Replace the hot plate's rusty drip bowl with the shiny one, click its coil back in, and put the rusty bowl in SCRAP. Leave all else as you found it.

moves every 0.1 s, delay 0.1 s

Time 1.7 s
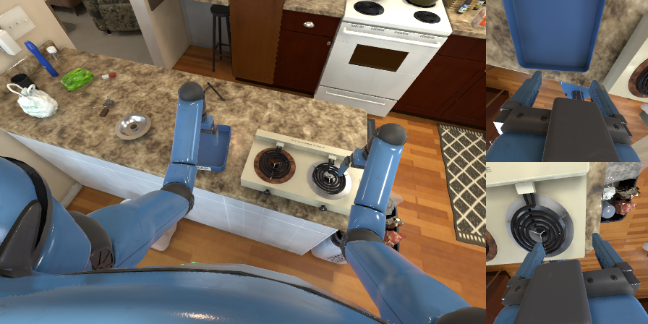C557 R600678351500600500598500479094e570639279 L458671385500600500598500479094e451636309

hold
B500502496
B500506487
B501511474
L499500500 B502516462
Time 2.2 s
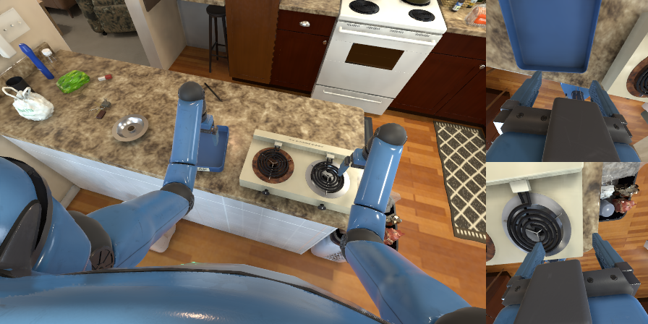C557 R600678351500600500598500479094e569639280 L458671385500600500598500479094e450637309

B502521451
B503525442
B504528435
B504530429
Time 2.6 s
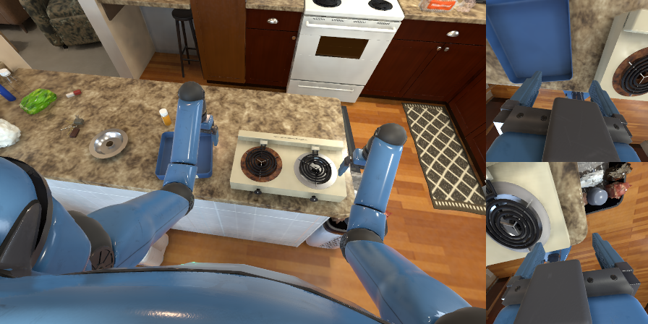C557 R600678351500600500598500479094e570639281 L458671385500600500598500479094e451637308

B504531426
B504531425
B504531427
B504529432
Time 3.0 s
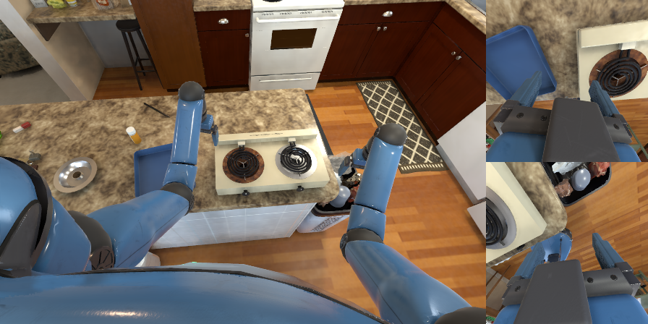C557 R600678351500600500598500479094e570639281 L458671385500600500598500479094e451636308

B503526439
B502522447
B502518457
B502513468
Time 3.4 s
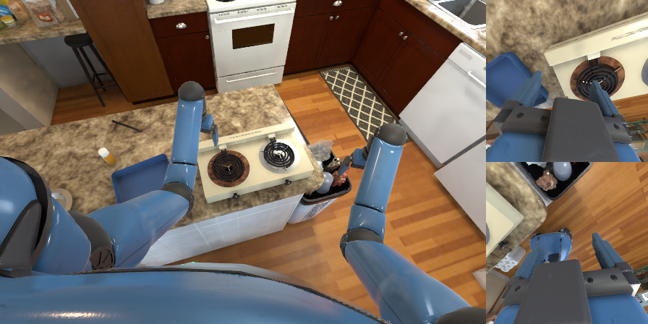C557 R600678351500600500598500479094e570639280 L458671385500600500598500479094e451636308

B501508481
hold
hold
R500499499
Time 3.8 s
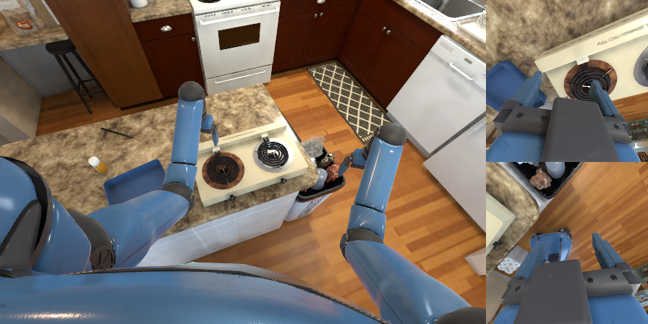C557 R600678351500600500598500479094e570639279 L458671385500600500598500479094e451636309

hold
hold
hold
R493500500500497500476 L499500500500500500460
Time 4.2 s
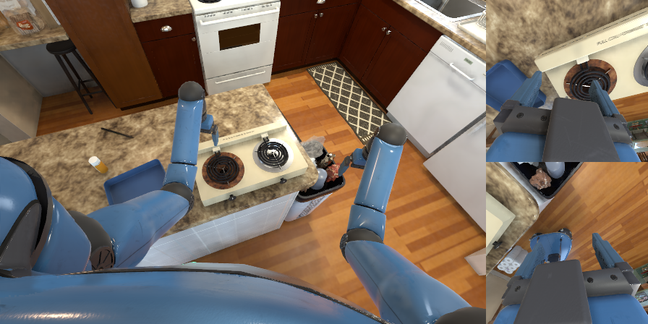C557 R600678351500600500598500479094e570639279 L458671385500600500598500479094e451637309

R484500501500492500500 L499501499501499500460
R470500501500485500500 L498501498501499500460
R457500502500478500500 L497502497501499500460
R447501503500473500500 L495503496502498499460
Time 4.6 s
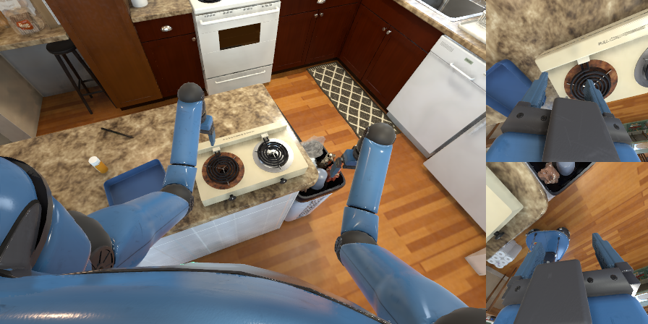C557 R590678351500600500600500496089e566640278 L457671385500600501598500480064e451637308

R442501503500471500500 L494504496503497499460
R440501503500470500500 L494504495504496499460
R439501503500470501500 L493505494504496499469
R440501503500470501500 L492506493504495500500
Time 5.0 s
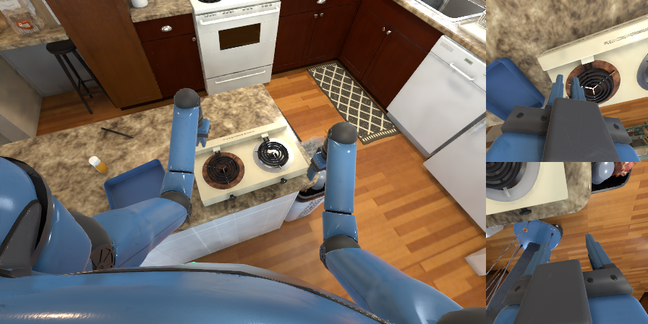C557 R565679352501600500592499540070e557642276 L455673383501600506599500485010e450639304

R440501503500469501500 L492507493505495500500
R440501503500469501500 L492507493505495499500
R439500503500470500500 L492507493505495499500
R439501503500470500500 L492506494504496500500
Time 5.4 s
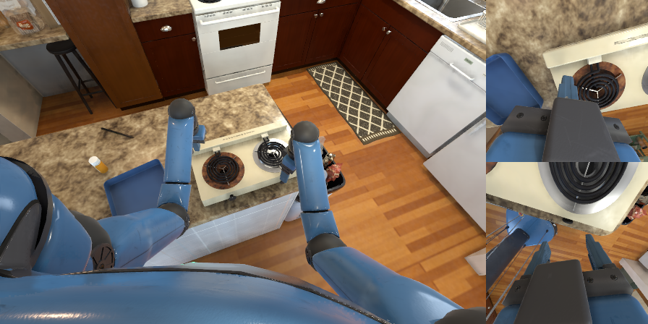C557 R538680354500600500563500578070e548642277 L451677380501599513600500492000e448643297

R440501503500469501500 L492505495503497500500
R440501504500469501500 L494503496503497500500
R440501504500470501500 L496503496503497500500
R440501503500470501500 L497503497502498500500
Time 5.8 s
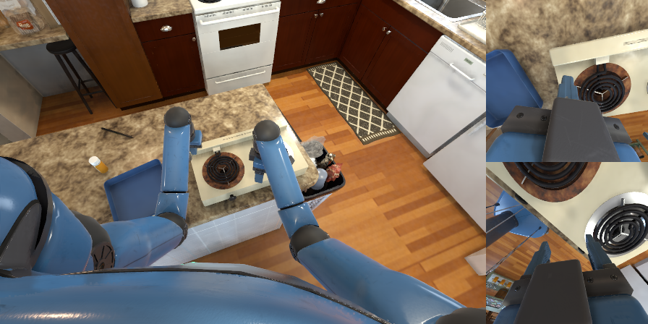C557 R511680355501600500520500598070e538638281 L448679378501598518600500498000e447645291

R441500503500471501500 L497502497502498500500
R448500502500474500500 L498501498
R458500502500479500500 L498501499
R471500502500485501500
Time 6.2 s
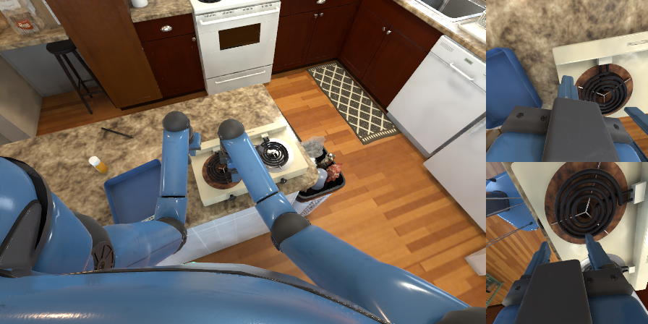C557 R486681356501600499478501598070e526632287 L447680377500598521600500500000e447646288

R483500501501491501500
R493500500
hold
hold
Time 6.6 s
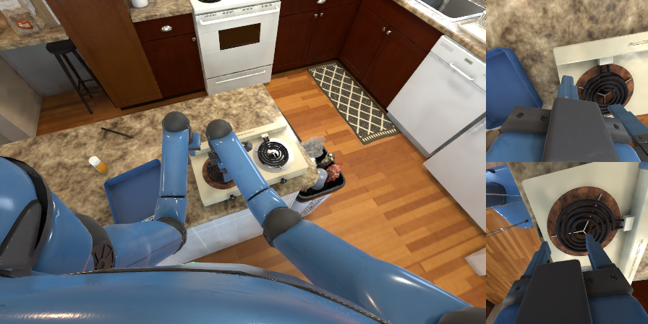C557 R480681357500600500467500594070e521628289 L447680377500598521600500500000e447646288

R500500500500500500500
hold
R500501500 L500501500
R500507500 L500505499
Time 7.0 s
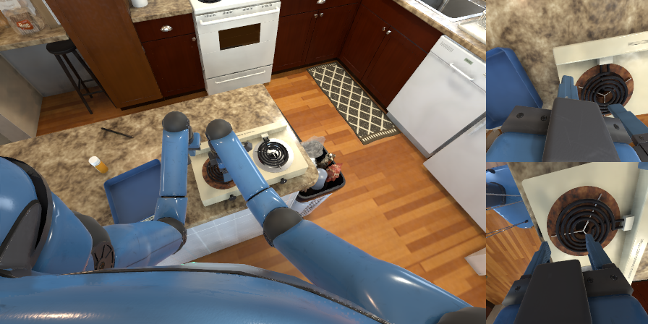C557 R480681357500600500467500594070e521628289 L447680377500598521600500500000e447646288

R501515500500499500500 L500512499
R501520499 L500520499
R501522500 L500525498
R500517500 L500524498
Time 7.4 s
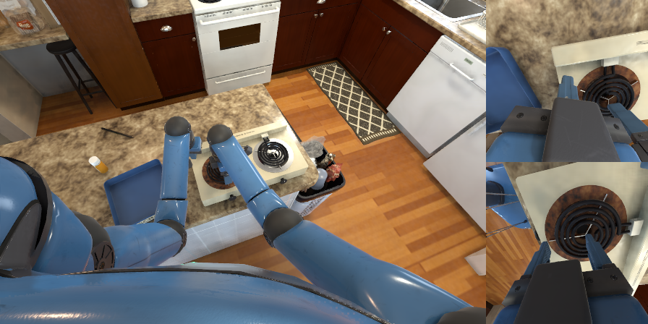C557 R480688357500600500466500594070e521629289 L447687377500598520600500500000e447647287

R500510500500500501460 L500519500
R500505500500500501460 L500513500
R500502500500500500460 L500508500
hold
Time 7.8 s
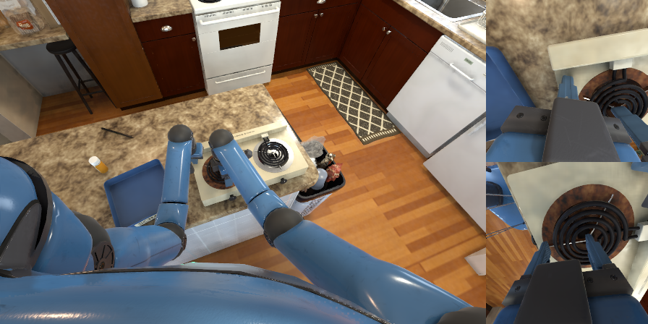C557 R480692357500600500466500594070e522629289 L447694376500598521600500500000e447647285

hold
hold
hold
hold
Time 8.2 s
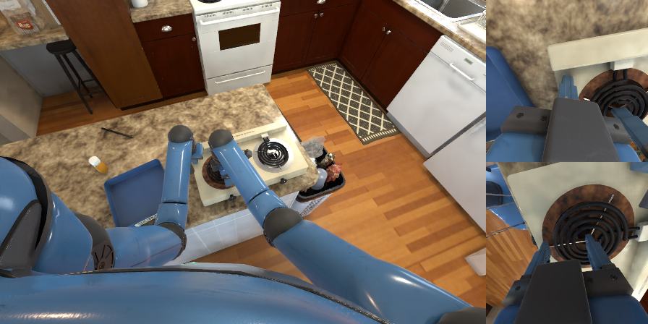C557 R480692357500600500466500594062e521628289 L447694376500598521600500500000e447647285

R500500500500500500460
R500500500500499500490
R500500500500499500490
R500500500500499500490
hold
R500500499 L500503500
R501500498 L500506500
R501500495 L500508500
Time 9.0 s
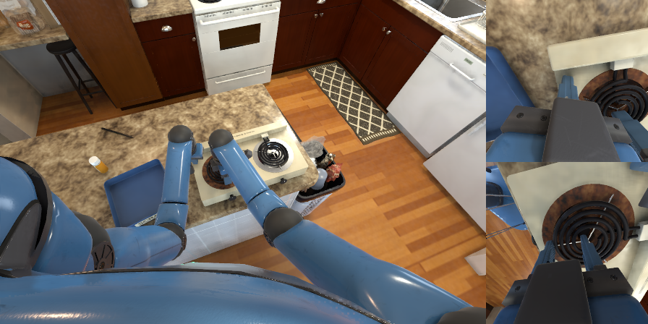C557 R480692357500600500467500594052e521628289 L447695377500598521600500500000e447647285

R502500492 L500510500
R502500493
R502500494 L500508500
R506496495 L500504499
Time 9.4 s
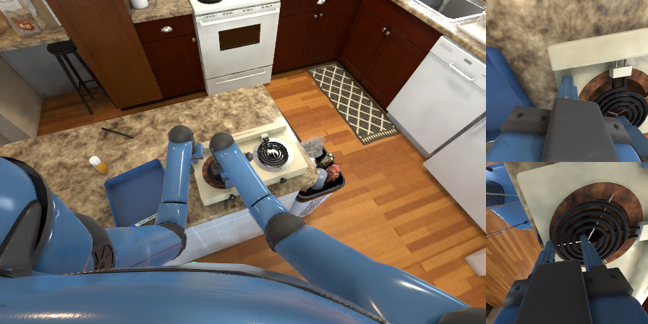C557 R481692354500600500466500594052e522631287 L447695378500598521600500500000e447647286

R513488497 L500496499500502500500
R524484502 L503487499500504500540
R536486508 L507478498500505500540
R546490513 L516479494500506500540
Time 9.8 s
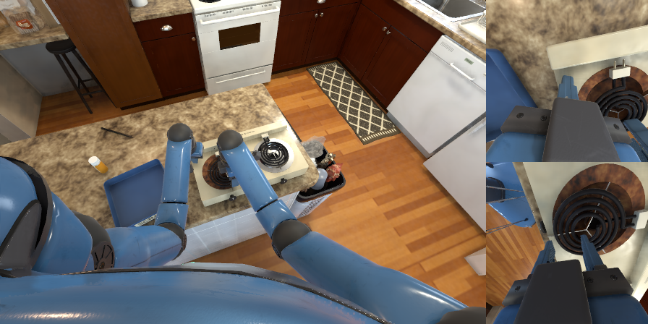C558 R489687353500600500466500594053e527634283 L448691376501598521600500496000e447647284

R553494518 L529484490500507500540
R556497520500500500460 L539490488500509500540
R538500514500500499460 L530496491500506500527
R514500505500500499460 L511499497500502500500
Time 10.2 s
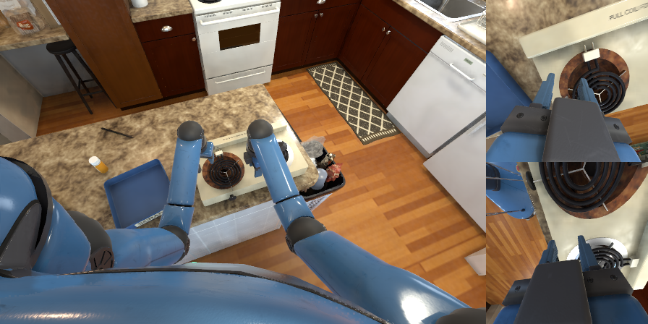C557 R511685361499600500466500594042e536635286 L460685372503598521599500484055e449648283

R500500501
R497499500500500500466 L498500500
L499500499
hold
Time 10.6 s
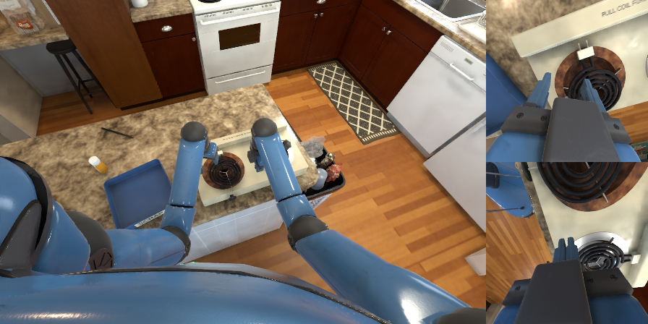C557 R513685362500600500466500594000e537635286 L462685372503598521599500484060e450648283

hold
R494499498500500500540 L495499502
R483498494500500500540 L486499505
R466496489500499500540 L475498508
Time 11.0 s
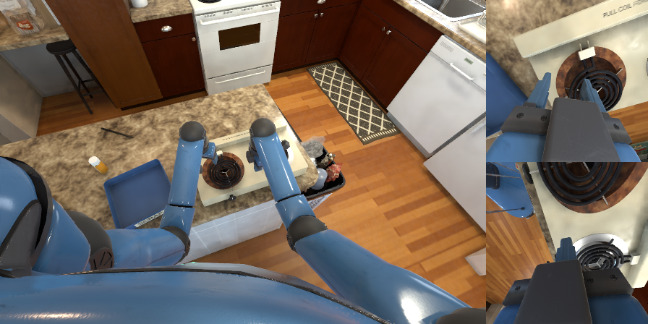C557 R510685361500600500466500594000e536635286 L460685372503598521599500484060e449648283

R453494485500499500540 L468497510
R450493484500500500540 L473498508
R455494485500500500535 L483499505
R468496489 L493499503
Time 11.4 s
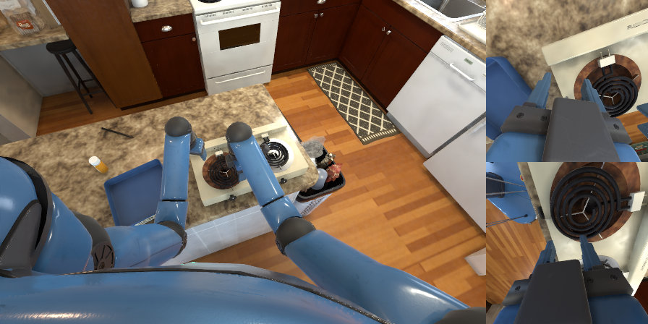C557 R491682355500600500465500594056e530634285 L449684376504598520599500484060e448647286

R482498493 L499499501
R492499497
hold
hold
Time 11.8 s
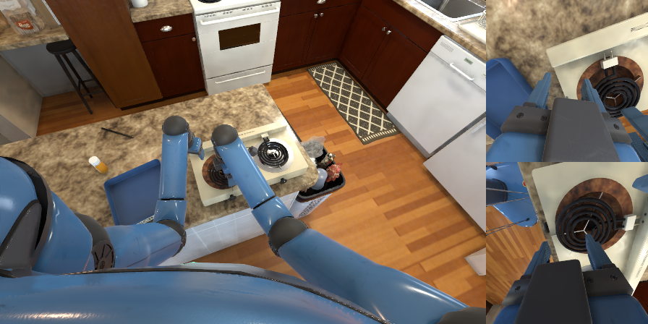C557 R483682352500600500465500594070e524633284 L448684376503598521599500484060e446647287

hold
hold
hold
R501507499
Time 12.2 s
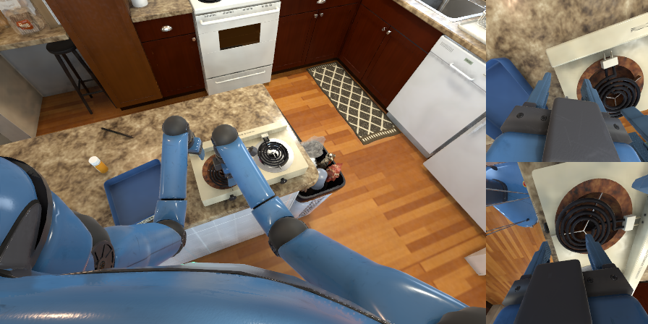C557 R484682352500600500465500594070e525633284 L448684376503598521599500484060e447647287

R500514499
R500519499500499500500
R499520500
R499516500
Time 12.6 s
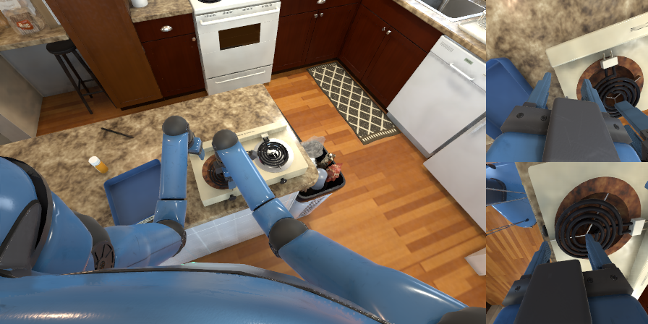C557 R483688352500600500464500593070e525633284 L448684376503598521599500484060e447647287

R499509500501500500460
R500504499501500500460
R500501499500500500460
R500500500
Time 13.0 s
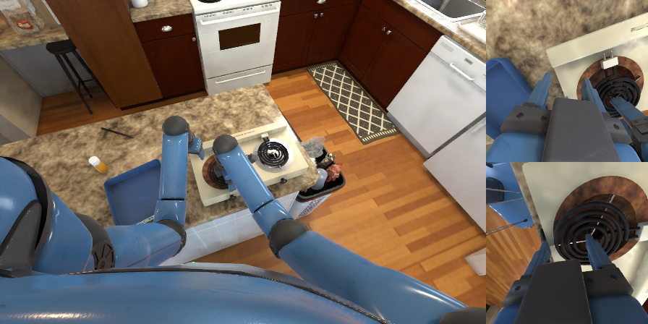C557 R483692352500600500464500593068e525634283 L448684376503598521599500484060e447647287

R500500500500500500460
R501500500500500500490
R501500500500500500490
R500500500500500500490
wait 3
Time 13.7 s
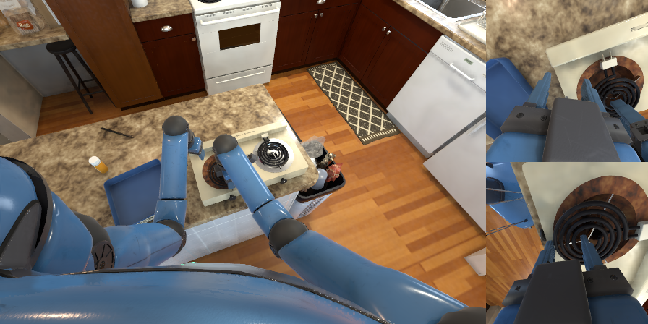C557 R483692352500600500464500593052e525633284 L448684376503598521599500484060e447647287

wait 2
R503494499
R507488499 L501500500
R519485504 L505500498
R533485509 L511500496500501500500
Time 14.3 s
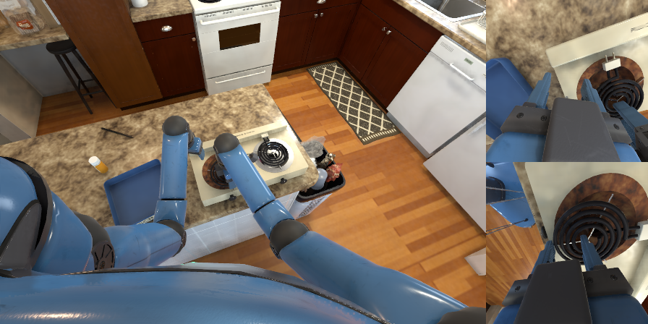C557 R485690352500600500464500593052e526634283 L448684376503598521599500484060e447647287

R546488515500501500500 L521500492500503500500
R555493520 L531500489500504500500
R559497522 L540501487500505500500
R558499521 L544502485500505500500
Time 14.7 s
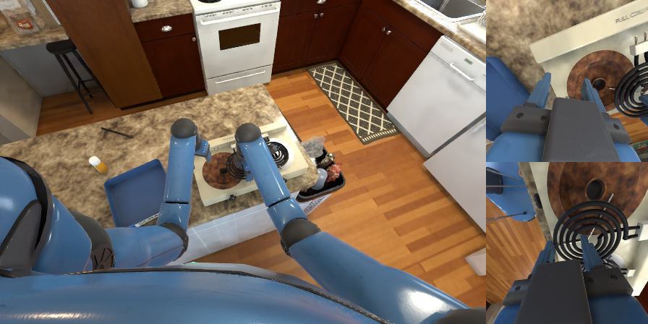C557 R504685358500600499465500594052e534635285 L457684373504598520598500480060e449647284

R551499518501501499500 L539501486500504500500
R540499514 L530501489500503500500
R527499510 L520501492500503499500
R516499506 L512500495
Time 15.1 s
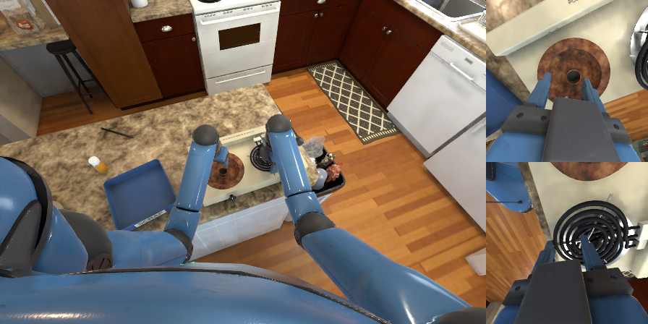C557 R526685366500600500466500594052e541635288 L473685368504598520597501474060e451648281

R506499502 L505500498
hold
R500499500
hold
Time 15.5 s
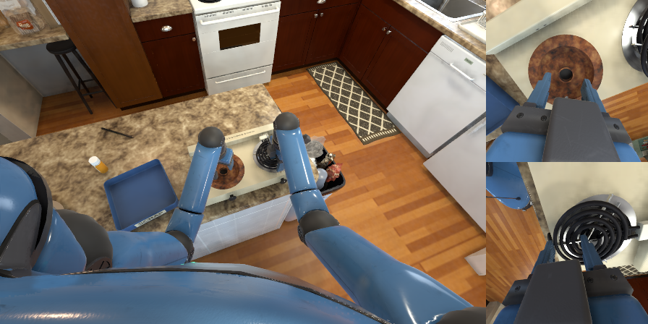C557 R530685368501600500466500594052e544634289 L477685366506598520596500473060e452648280

L500500500
L500506500
L500515500
L500524499
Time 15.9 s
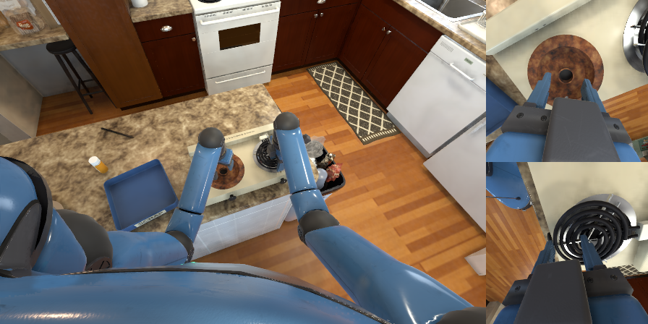C557 R530685368501600500466500594052e543634289 L477687367506598520596500473060e452648280

L500528499
L500523500
L499514500500500500460
L499507499500500500460
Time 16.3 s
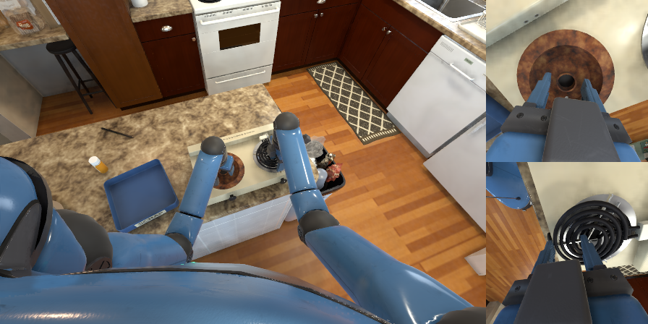C557 R531685368501600500466500594052e544634289 L477698367506598520596500473060e452649278

L500503499500500500460
hold
L500499500500500500460
L500499500500500500490
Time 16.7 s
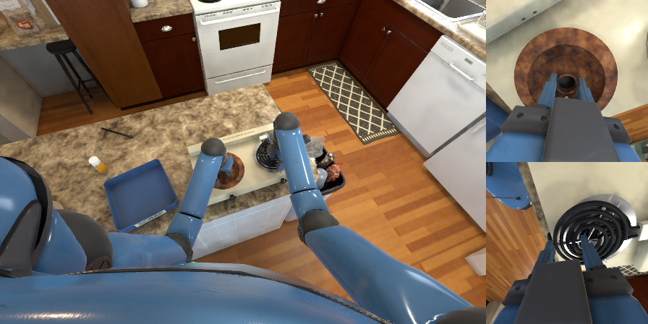C557 R530685368501600500466500594052e544634289 L477699367506598520596500473039e452649278

L500499500500500500490
L500499499500500500490
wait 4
L500500500
hold
hold
L500493500
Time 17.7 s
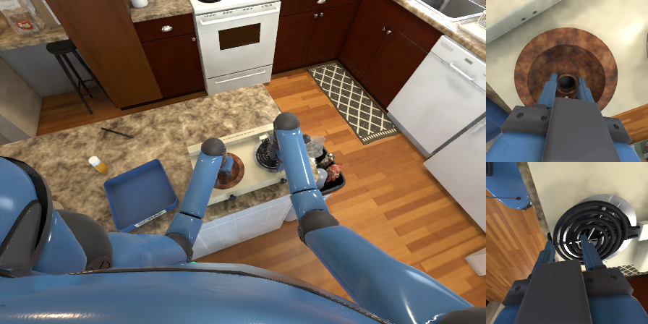C557 R530685368501600500466500594052e544634289 L477699367506598520596500473039e452649278

L500486500
L499477500500499500500
L496471502500497500500
L486472509500495500500
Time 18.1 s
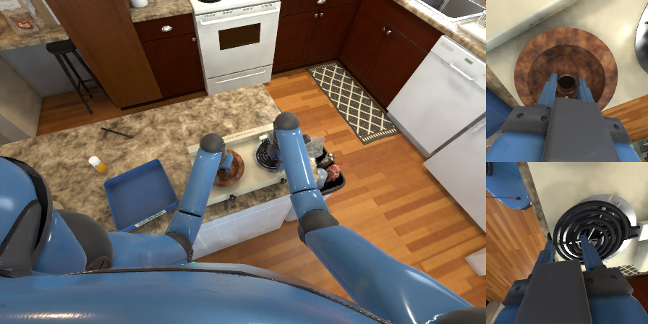C557 R530685368501600500466500594052e544634289 L476692367506598520597500474039e452649279

L474477518500493500500
L462484526500491500500
L453490532500490501500
L450495534500489501500
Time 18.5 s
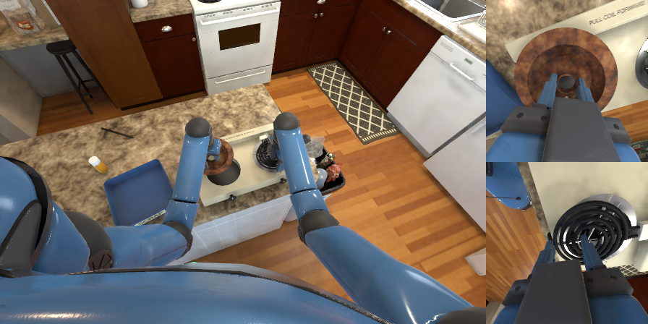C557 R530685368501600500466500594052e543634289 L463683376503598520599500485039e451647286

L449498534500489500500
L450501534501489500500
R500499499 L450502534501489501500
L451503533501489501500
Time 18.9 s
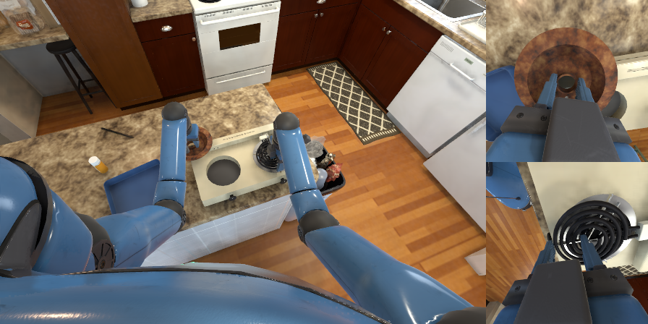C557 R531685368501600500466500594052e544634289 L441683391500598520600500502039e446642299

L453505531501490501500
L460506527500491500500
L468505521500493500500
L479504514501495501500
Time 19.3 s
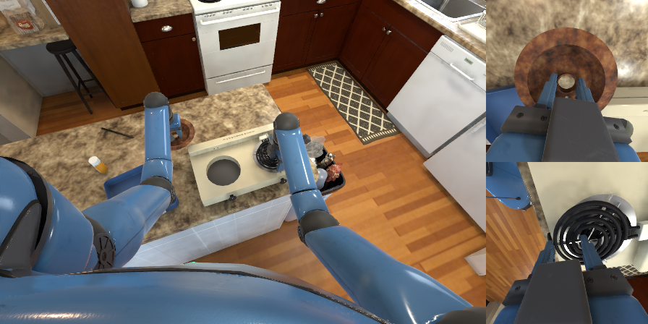C557 R531685368501600500466500594052e544634289 L422685404497598520599500517039e438634312

L488503508501497501500
L495500503
hold
hold
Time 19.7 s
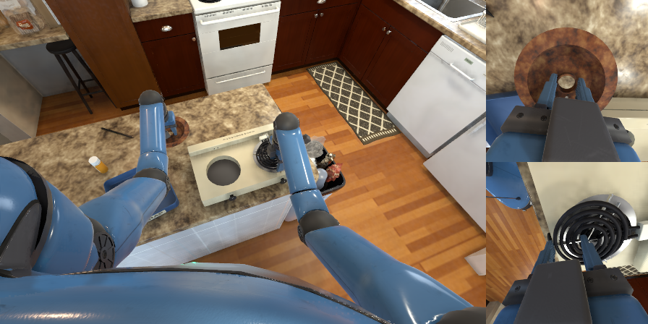C557 R530685368501600500466500594052e544634289 L416687407495598520598500520039e435630317

hold
L500506500
L500513500
L500524500
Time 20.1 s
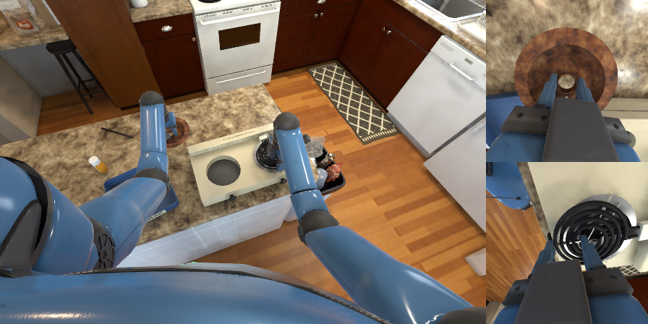C557 R530685368501600500466500594052e544634289 L417689407495598520598500520039e435630317

L500533499
L500535499
L500532500
L500527500
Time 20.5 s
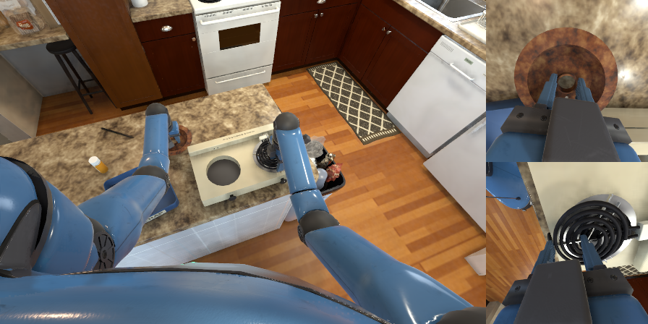C557 R530685368501600500466500594052e544634289 L416703407496598520598500520039e435629318

L501521499
L501513499
L500507499500500500521
L500503500
